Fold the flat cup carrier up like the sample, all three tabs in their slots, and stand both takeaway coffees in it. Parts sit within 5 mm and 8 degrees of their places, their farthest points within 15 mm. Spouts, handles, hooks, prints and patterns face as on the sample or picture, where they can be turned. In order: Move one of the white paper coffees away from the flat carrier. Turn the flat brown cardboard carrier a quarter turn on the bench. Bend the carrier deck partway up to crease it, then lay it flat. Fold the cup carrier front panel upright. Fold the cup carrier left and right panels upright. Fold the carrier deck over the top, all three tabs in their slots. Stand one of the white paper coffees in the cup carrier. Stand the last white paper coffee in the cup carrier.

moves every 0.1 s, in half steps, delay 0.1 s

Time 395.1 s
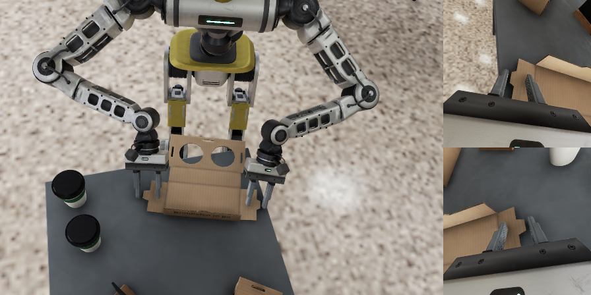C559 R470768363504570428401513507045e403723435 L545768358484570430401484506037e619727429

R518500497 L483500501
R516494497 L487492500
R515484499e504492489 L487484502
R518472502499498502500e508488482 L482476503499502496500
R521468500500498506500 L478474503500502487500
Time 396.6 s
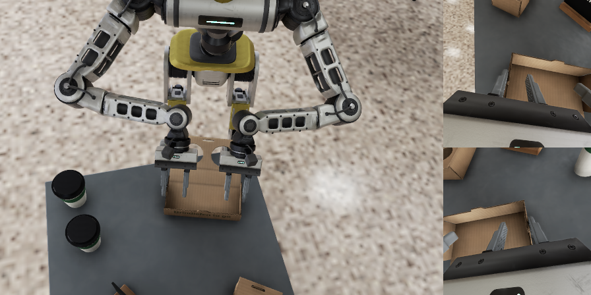C559 R489761362499570429400499501045e420724420 L529761359492571430401500512037e603727416

R527516507500464500500 L472516508499536502500
R525522506501462498500 L477522507501536503500
R517526505501462498500e474488515 L485526508502538501500
R509526505501466498500 L492526506500534500500
R503520503500480500500 L497518503500520500500
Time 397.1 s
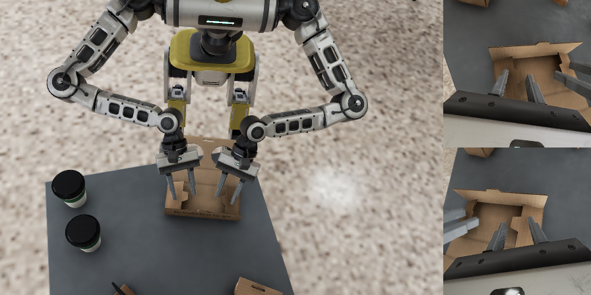C559 R495766364523570432405500468044e415723423 L523766362469571436410500544037e608726419

R500512500 L500512500
R500510500 L500508500502502501500
hold
R500510500504500499500
hold
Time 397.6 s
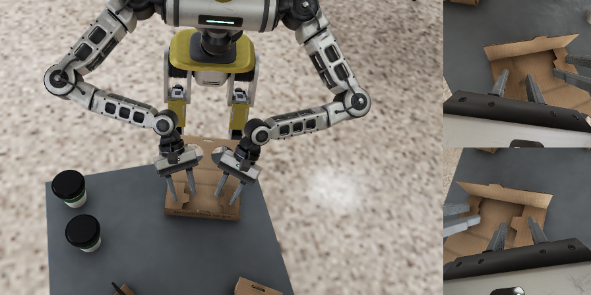C559 R495767364527569433407499462045e413722424 L522767362465570438413500550037e610725420

hold
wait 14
R499498497503508499500 L501496496503492499500
R497488497503514499500 L506486494502486501500
R492478493500524500500 L511476491500476500500
R485474493500534500500 L517476493500468500500e481498488
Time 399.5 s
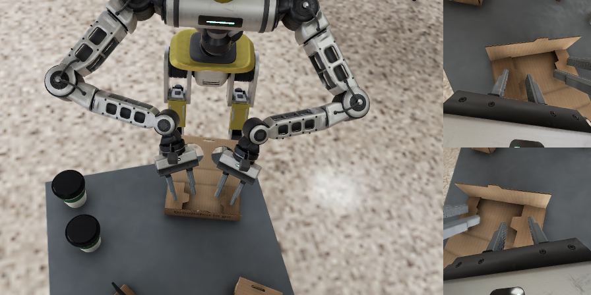C559 R495766363524570433406500466044e413722423 L523766361468571437411500546037e609725419

R477478493501538498500 L521478492500464500500
R470484495501536498500 L528484490500462500500
R461496496500534500500 L534498492500464500500
R457510497500532500500 L538510493500468500500
R465520497500520500500 L532518493500480500500
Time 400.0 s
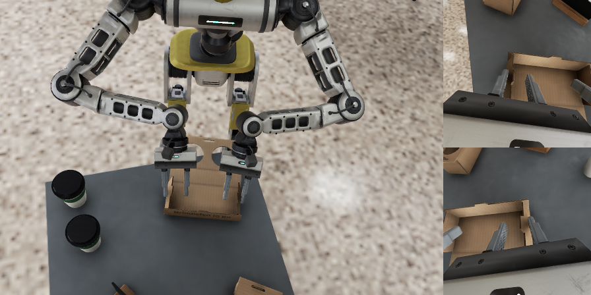C559 R488762362502570429400500498044e417724421 L530762359490571430401500515037e605726417

R477522499 L520522496
R487522500 L511522499
R497518501e497500501 L502518501
R500510500
L500504500
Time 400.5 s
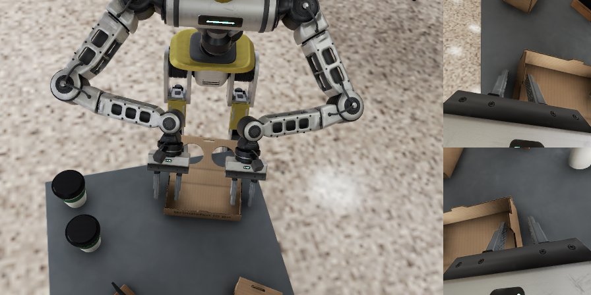C559 R482767362496570429400500507044e416726423 L535767358496571429400500506037e606729419

L500502500
R500502500500500500460 L500502500500500500463
R500502500500500500460
R500500500500500500471
hold
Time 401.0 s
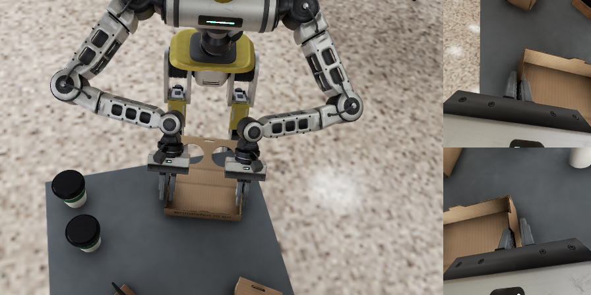C559 R482768362495570429400500507003e416726423 L535767358496571429400500506003e606729419

hold
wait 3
R502500501500500500528 L500500500500500500528
hold
hold
hold
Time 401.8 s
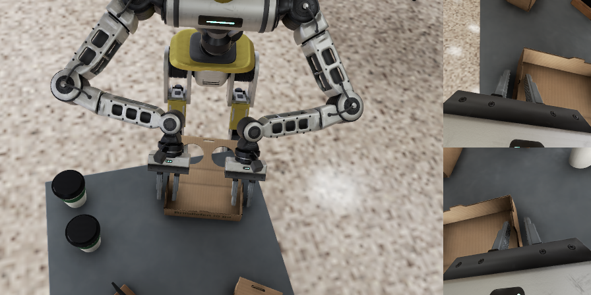C559 R482767362495570429400500507030e416726423 L535767358495571429400500507030e606729419

R499496504 L500494500
R500486513 L500480500
R500470525 L500460500
R502454540 L500440500
R506446548502498501500 L501434498500504500500e509466486
R512450548502492501500 L499442496499510502500
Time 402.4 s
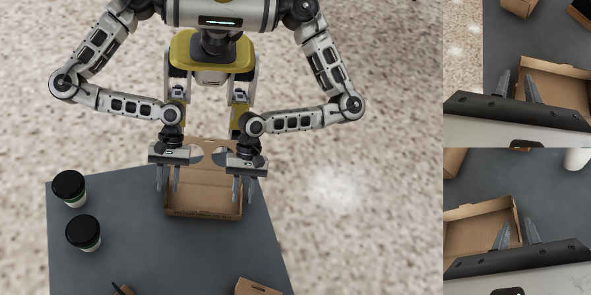C559 R483761367495570429400500507030e415724423 L535759358495571429400500506030e606726418

R518460543502484501500 L501460492497518501500
R524474537504474501500 L501480490497528503500
R530484531506468502470 L502492488497532503500
R535490530506466502500 L500500487497534503500
R535492530506464502500 L500502487496536505500
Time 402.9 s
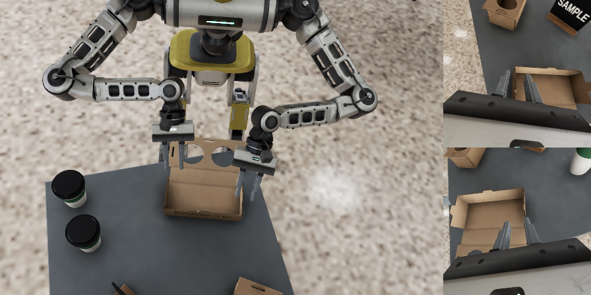C559 R488752378508572431401499488012e412720423 L535750356480569430403499526030e613719419

R535492530506464502500e487480500 L501502490496536505500
R535490530506464502500 L501500490496536505500
R535490530506464502500 L501500490497536503500
R532494531506464502500 L501502490495536503500
R531498533506464502500 L501500490494536505500
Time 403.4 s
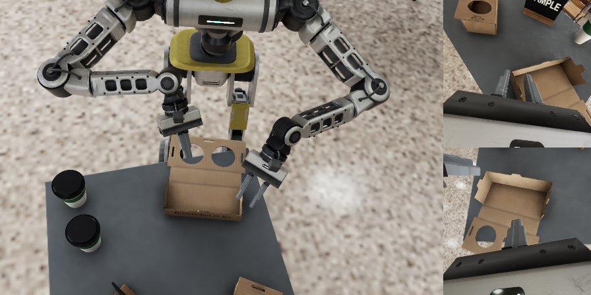C559 R497749387528576441410499456000e410716423 L535750353455566439418496557030e621715425

R533502534506464502500 L503500490496536505500
R533510536505464504500 L503500490497536503500
R532516538505464506500 L503500490495536503500
R532520539503464505500 L502502492495536503500
R533520540503464503500 L502500492496536505500
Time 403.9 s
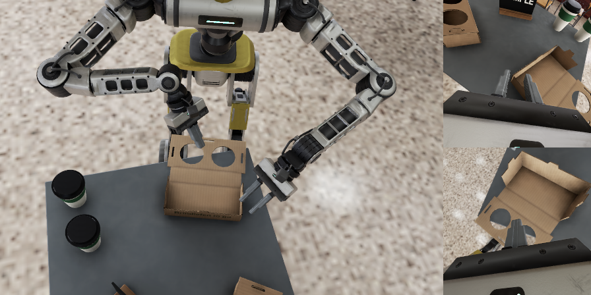C559 R506751396543580457430499428000e411715422 L536750350435562455441497581030e623712425

R533522542505464506500e515498486 L502500492496536505500
R532520539505464506500 L504500495494536505500
R531520541505464506500 L504500495495536503500
R529520541505464506500 L502502494497536503500
R530520539505464506500 L498506493497536503500
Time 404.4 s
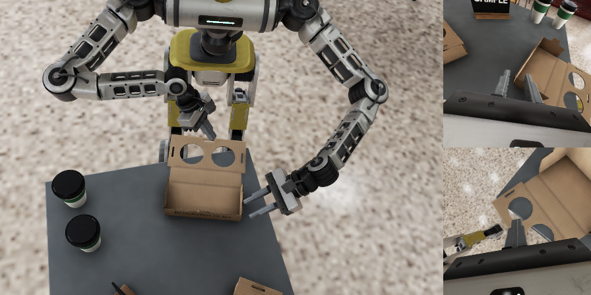C559 R515756408550583476458499409000e415716419 L537750348422557477470498595030e618716422

R530520539505466506500 L493512496499536504500
R528518538505468504500 L485516495501534504500
R521514532505472504500 L482516496501528504500
R516510524503480503500 L484514499501518503500
R510506514501490503500 L491508501499510502500
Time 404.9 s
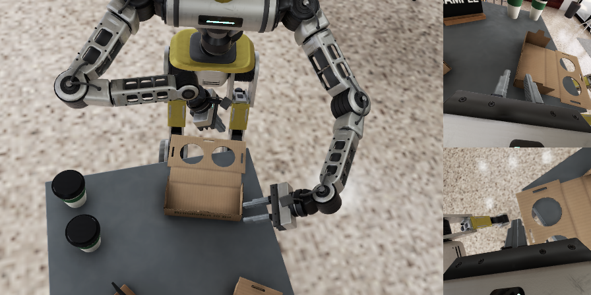C559 R522761418551586495488502401000e422717414 L534753347416554502502498600030e605719414

R505504506500496500500 L496504501
hold
R498500499 L500502500
hold
hold
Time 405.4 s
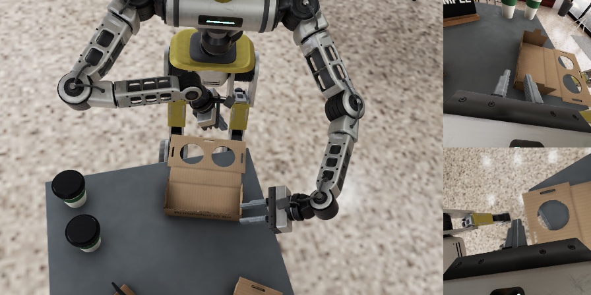C559 R523762419550586498493502400000e424717414 L533754347415553506506498600030e602719412

L494504500
L483510501
R499498502 L472518502
R499498502502498501500 L466522502
L470520503
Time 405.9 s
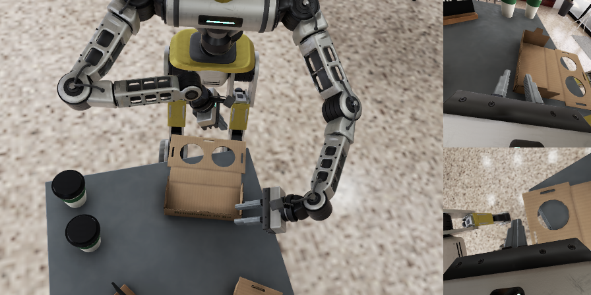C559 R523762420550586498493502400000e424717414 L529757347415553506506498600030e600720412

R500498500 L479514502
L491506501
R497506501 L497502503500500500470
R497538501
R500568500e501526511
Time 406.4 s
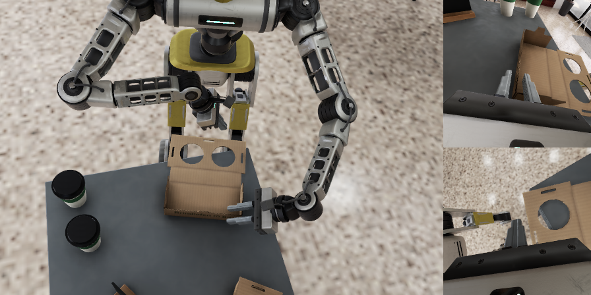C559 R523763420550586499494503400000e424717414 L525760348415553506506498600009e597722411

R501564498e501526511
R499542497
R499520491
R499508483
R500500481
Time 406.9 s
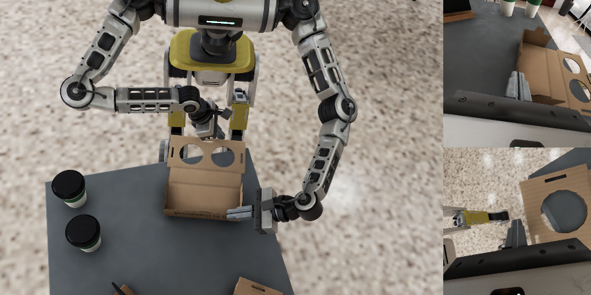C559 R523775418550587499494503400000e423723416 L525760348415553506506498600002e597722411

R500494481
R499482485
R499468489
R499448489
R499432483
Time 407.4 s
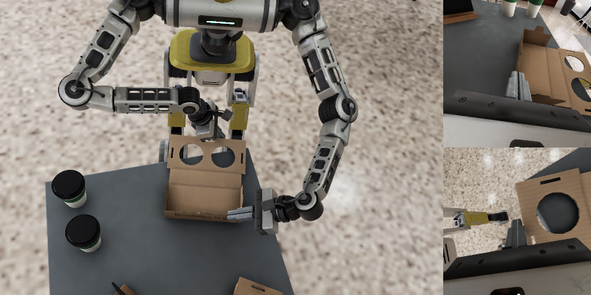C559 R523771416550587500494503400000e423720415 L525760347415553505505500600002e598722411

R500424475
R498422466499502502500
R499424456500508500500e505450485
R498428447498514499500
R493434437498516499500
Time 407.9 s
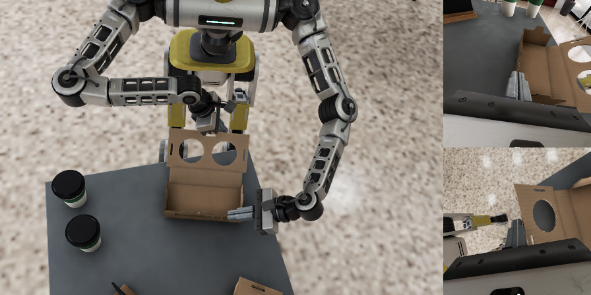C559 R522751408550587498490503401000e423709412 L525760347415553505505499600002e598722411

R486440431500516500500
R481448422500516500500
R479456416500518500500
R477468413499518502500
R479476414499516502500
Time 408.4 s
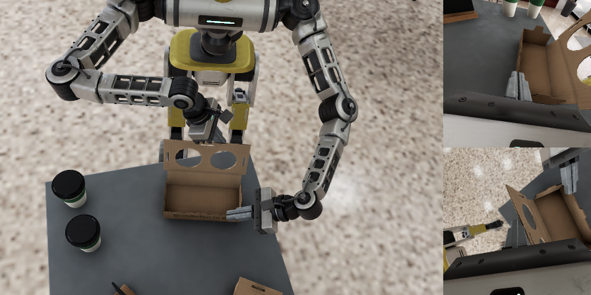C559 R519736388549587490475503403000e422701410 L525760348415553504504499600002e598722412

R480486418500512500500
R482496425498506499500
R483506429
R485514434 L501500503
R488522444500502500500 L501500503500502500500
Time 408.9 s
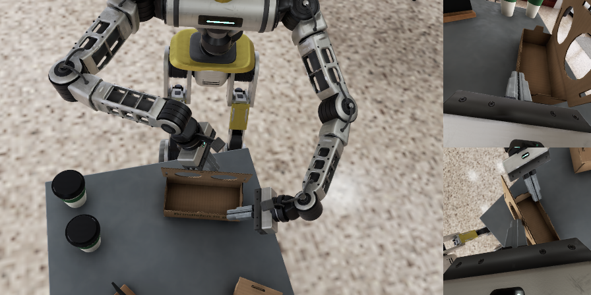C559 R514735368548587487469503405000e425700409 L525760348415553505505498600002e598722411

R487528454
R486536464
R489538475
R493536489
R496532499
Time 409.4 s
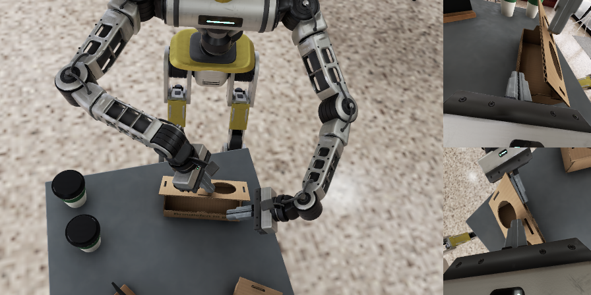C559 R512742358549586487469503405000e428703408 L524760348415553505505499600002e598722412

R497526503
R498520506
R499516508
R499514510
hold
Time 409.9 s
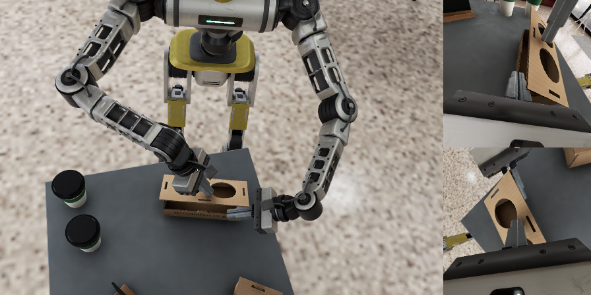C559 R511747358548586486468502405000e427706409 L525760348415553506506498600002e598722412

R502508507
hold
hold
L501500498500500500512
hold
hold
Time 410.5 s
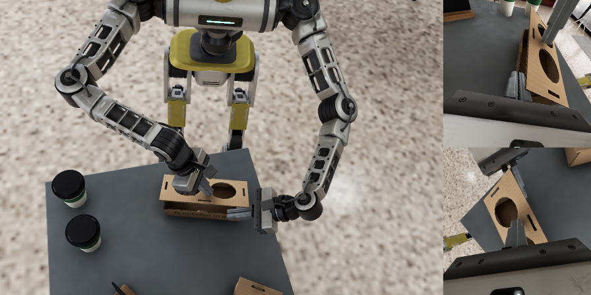C559 R511747359548586486468502405000e427706409 L525760348415553506506498600002e597722411

hold
L502500501
L511492499
L526484498
R501506503 L541474496
R502508501 L552466495
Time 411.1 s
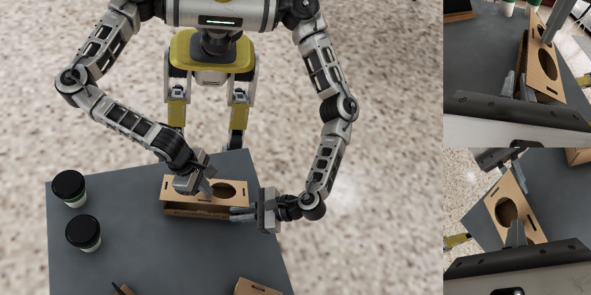C559 R511747359548587486468502405000e427706409 L527758348415553506506498600014e599721412

R501514496 L558462495
R500518494 L558464495
R501520492 L554468494
R500520494 L548470494
R501520496 L535478496
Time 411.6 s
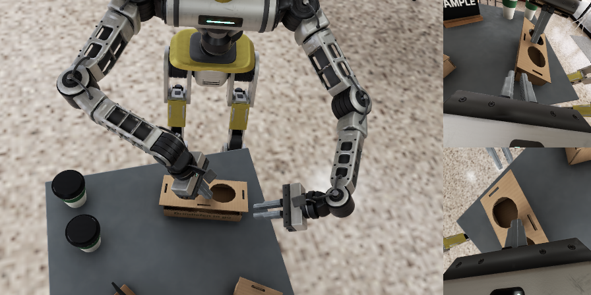C559 R511750357548587486468503405000e428707409 L542749347415553506506498600014e606716413

R501516498 L523486499
R502510501 L511494499
hold
hold
hold
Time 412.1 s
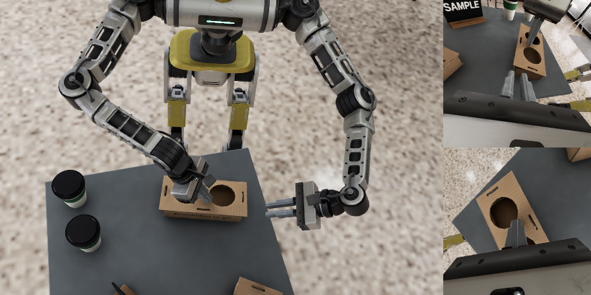C559 R511753356548587486468503405000e428708409 L548745346415553506506498600014e608714414

hold
R501508503
R501514503 L500500500
R501516503
R501516503
R501516503
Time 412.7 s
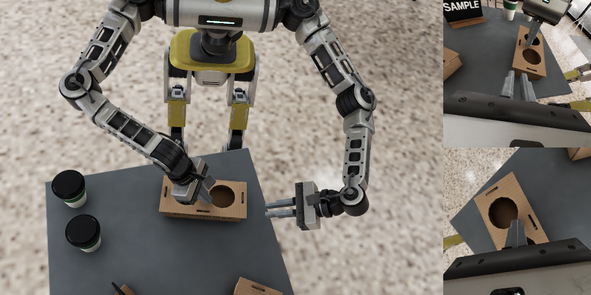C559 R511755356548587486468502405000e428709409 L548745346415553506506498600014e608714414

R503518503
R503518503
R501518504
R501522504
R501524504
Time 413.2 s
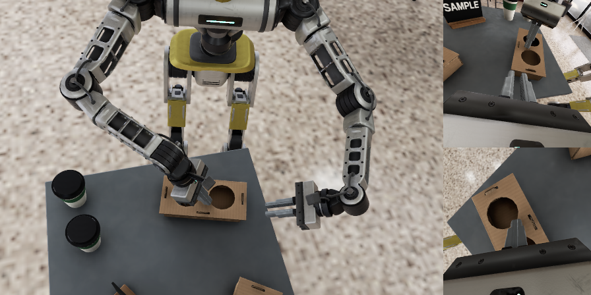C559 R511756356549586486468502405000e428710409 L548745347415553506506498600014e608714414

R501524504
hold
hold
R501516504 L501502498500500500540
R501506504 L501502498500500500540
R501480504 L501500498500500500540
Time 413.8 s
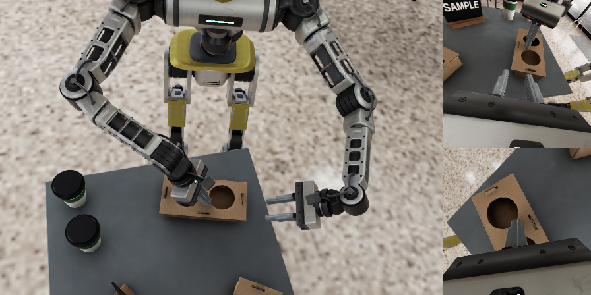C559 R511756356549586486468502405000e428710409 L548745347415553506506498600050e608715414

R499454504 L498500499500500500536
R485434500500506500500e483462501 L500498500
R466436495500512500500 L500500500
R438452491498520499500
R416468486498526499540
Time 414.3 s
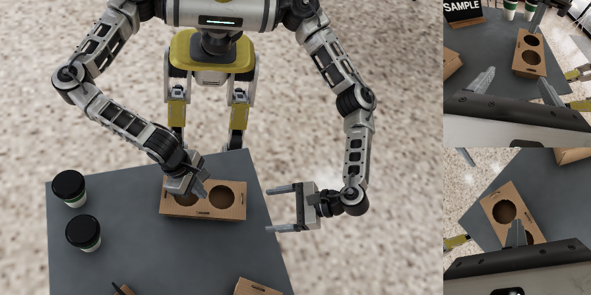C559 R506743355547587483462502407000e425704409 L548745346415553506506498600090e608714414

R402476484498530499540
R398478484498532499540
R396480484498534499540
R396482484498534499540
R398482484498532499528
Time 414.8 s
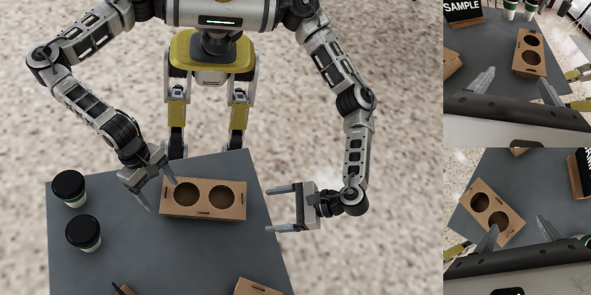C559 R478737351540586468437501423095e409700420 L548745346415553506506498600090e608714414

R396482484498532499500
R396480484498534499500
R396482484497534501500
R395482486497534501500
R398482484498532499500
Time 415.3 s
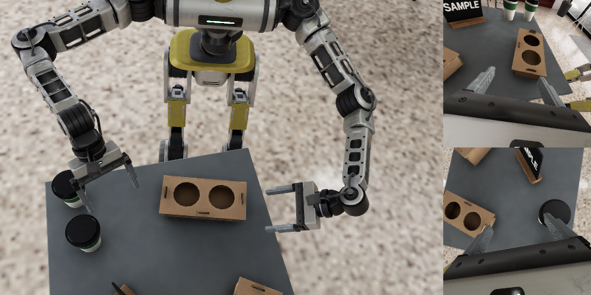C559 R450732346528585455416500446108e399698431 L548745346415553506506498600090e608714414

R414492481498528499500e484486522
R433506479500522500500e493492510 Le503492499
R464524476500514500500
R490536474
R503534478
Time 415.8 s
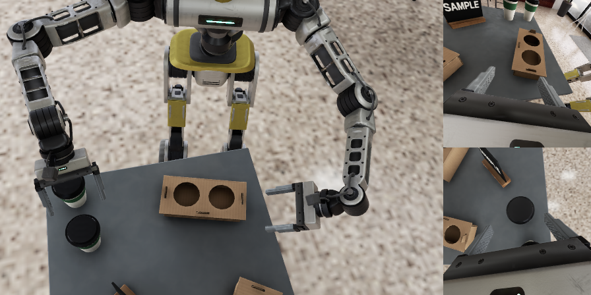C559 R432733341520584450407500464108e396697435 L548745346415553506506498600090e608713414

R505524485
R502512492
hold
R500500500
hold
R500502500
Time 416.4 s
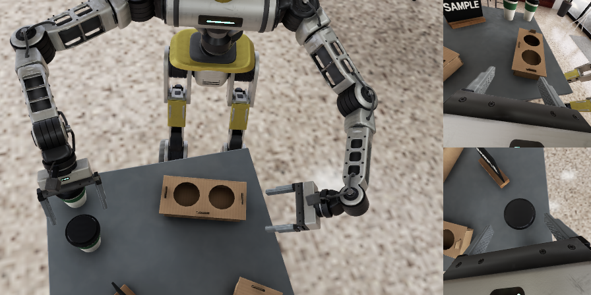C559 R433737338519584450407500464108e398698433 L548745346415553506506498600090e608713414

R499508496
R500516487
R503528478
R507540473
R507544471
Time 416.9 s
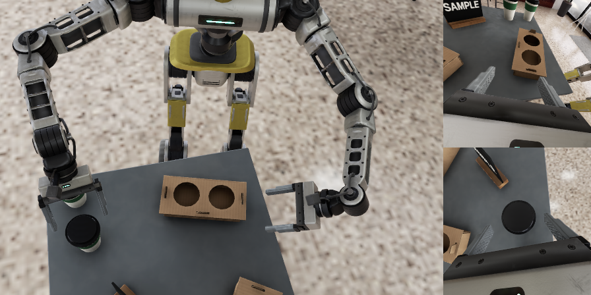C559 R434742334519584450407500464108e399700431 L548745346415553506506498600090e608713414

R508544473
R507534479
R504522487
R502508492
hold
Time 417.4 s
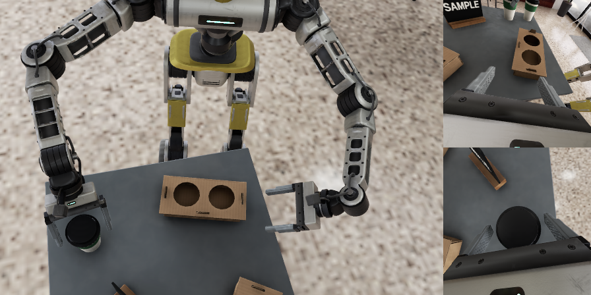C559 R435751329519584450407500464108e404704426 L548745346415553506506498600090e608713414

hold
R502500501500502500487
hold
R500500500
hold
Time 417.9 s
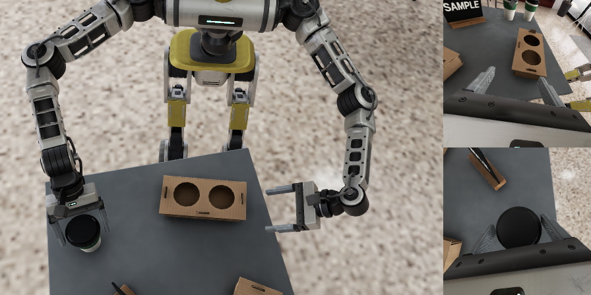C559 R435751329519584449406500465095e404704426 L548745346415553506506498600090e608713414

R500500500500500500484
R500500500
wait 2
R500490500
R502480501
R506462502
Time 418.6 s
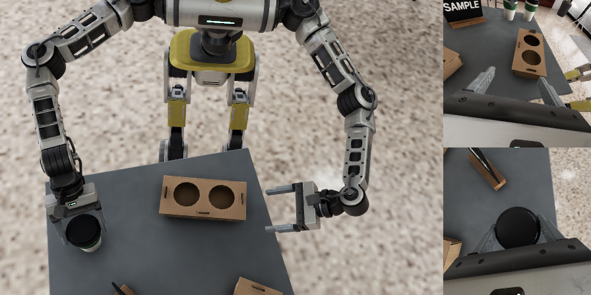C559 R435751329519584450406500465081e404704426 L548745346415553506506498600090e608713414

R513450504500498500500
R530444510
R550442516500498500500
R565442521
R574444526500496500500
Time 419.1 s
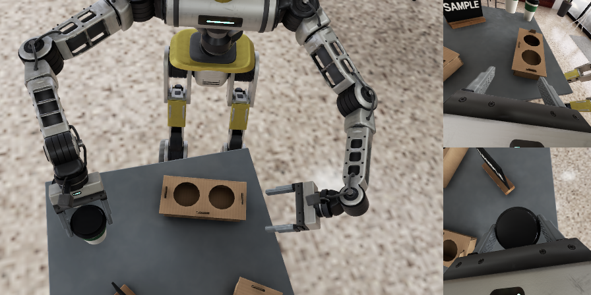C559 R442738331519584450407500464081e404699425 L548745346415553506506498600090e608713414

R578446527
R580448525500496500500
R582458526500496500500
R587468530500496500500e524478478 Le500502500
R589476530500496500500
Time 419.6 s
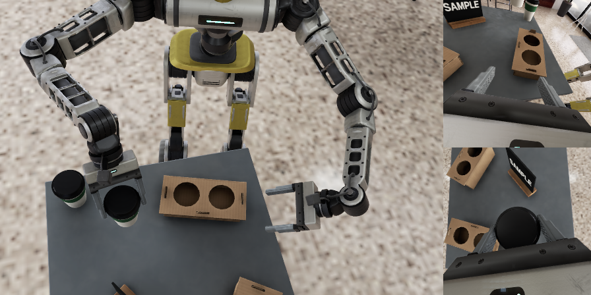C559 R463724338521584450408500461081e408694421 L548745346415553506506498600090e608713414

R591482531500496500500
R593486530501494498500
R593486530
R591492531500496500500
R591504531500496500500
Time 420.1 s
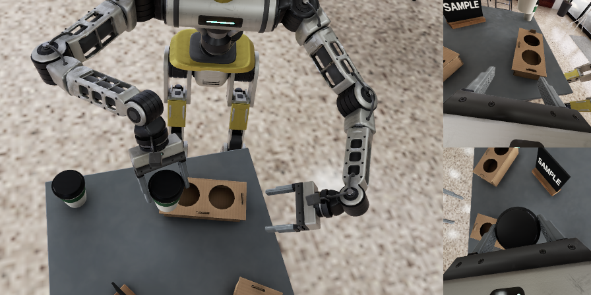C559 R488719346523584451410500457081e417690413 L548745346415553506506498600090e608714414

R589518530500496500500
R587528530500496500500
R583534529500494500500
R578536527
R562538522
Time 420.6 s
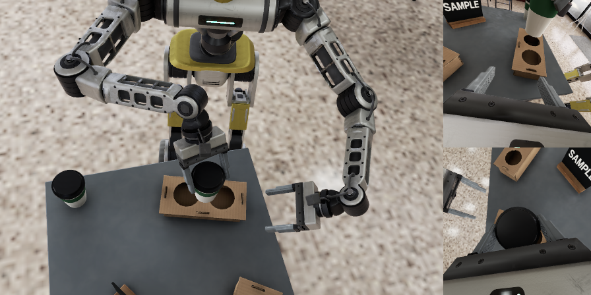C559 R512724355525584452411500454081e432691406 L548745346415553506506498600090e608714414

R543536516501498498500
R521530507
R506520502e500502500
R500510500e500498500
hold
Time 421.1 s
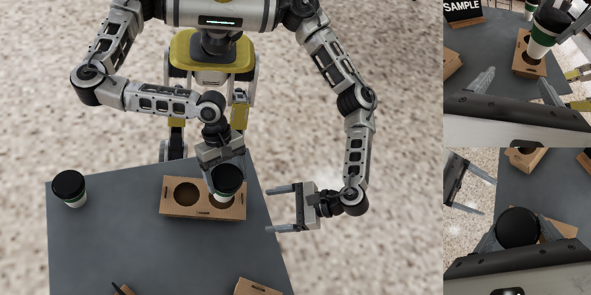C559 R522733358526584453412500453081e439695403 L548745346415553506506498600090e608714414

hold
hold
R500506500
R498514499
R498526499
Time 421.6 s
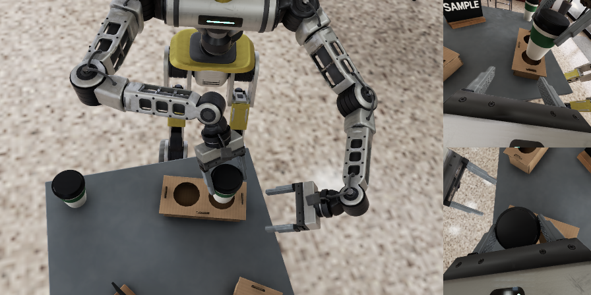C559 R522734358526584453412500453081e438695403 L548745346415553506506498600090e608714414

R498532499
R499540502
R499544502
R500540500
R500534500
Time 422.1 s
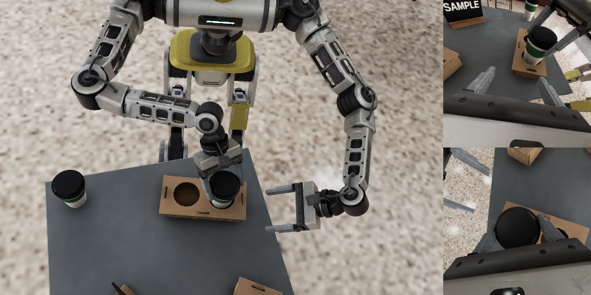C559 R522744358526584453412500452081e438700404 L548745346415553506506498600090e608714414

R500528500
R499522502
R500514500
R500508500
hold
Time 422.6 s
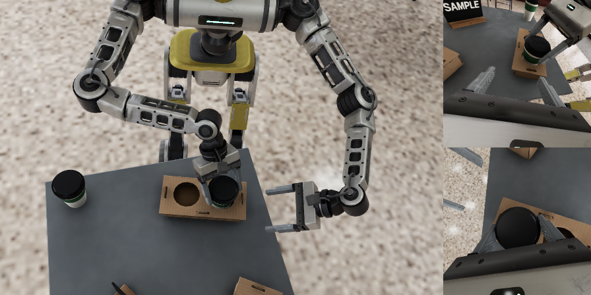C559 R521750358526584452412500453081e438704404 L548745346415553506506498600090e608714414

hold
R500502500499500502517
hold
R500502500500500500500
hold
hold
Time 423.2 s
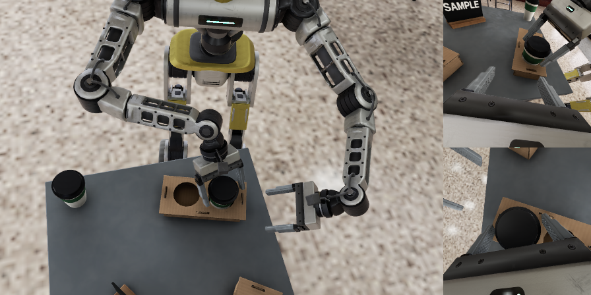C559 R521751358525584452412500453098e438704404 L548745346415553506506498600090e608714414

hold
R496490505
R494480513
R490464520
R485452527
R474448529
